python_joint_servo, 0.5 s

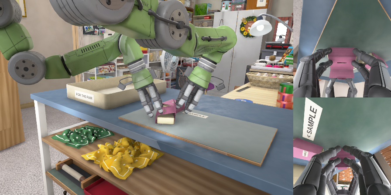R joints -13 20 45 27 148 137 -88, 517 -14 902, -33 26 -91, -62 -79 0, 3, tips 18 -10 147, 18 10 147, -18 10 146, -18 -11 147. L joints -17 -25 34 102 155 107 37, 442 45 890, 33 -26 -90, 62 79 0, 52, tips 18 34 147, 18 -34 146, -18 -34 146, -18 34 146. Torso joints 764. Base. Camera 15 -522 1117, 54 80 -25, 83 -56 2
right.servo_j([-0.222, 0.355, 0.779, 0.477, 2.586, 2.399, -1.530])
right.gripper.move(0.003)
right.move_thumb(0.018, -0.010, 0.147)
right.move_index(0.018, 0.010, 0.147)
right.move_middle(-0.018, 0.010, 0.146)
right.move_ring(-0.018, -0.011, 0.147)
left.servo_j([-0.303, -0.429, 0.597, 1.786, 2.701, 1.866, 0.644])
left.gripper.move(0.052)
left.move_thumb(0.018, 0.034, 0.147)
left.move_index(0.018, -0.034, 0.146)
left.move_middle(-0.018, -0.034, 0.146)
left.move_ring(-0.018, 0.034, 0.146)
torso.move(0.764)
base.move(0.000, 0.000, 0.000)

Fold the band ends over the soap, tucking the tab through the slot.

right.servo_j([-0.223, 0.349, 0.788, 0.479, 2.581, 2.406, -1.532])
right.gripper.move(0.004)
right.move_index(0.018, 0.010, 0.146)
right.move_ring(-0.018, -0.010, 0.147)
left.servo_j([-0.307, -0.425, 0.592, 1.779, 2.702, 1.860, 0.649])
left.move_index(0.018, -0.034, 0.147)
left.move_middle(-0.018, -0.033, 0.146)
left.move_ring(-0.018, 0.033, 0.146)
